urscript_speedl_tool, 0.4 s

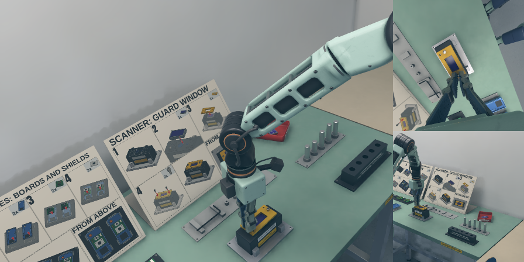R 16 696 565, 0 100 0, 45 0 -89, 7. Camera 793, -9 57 81, 99 16 0

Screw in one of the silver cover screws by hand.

speedl(in_tool([0.000, 0.000, 0.000, -0.01, 0.00, 0.01]), a=5)
rq_move(216)
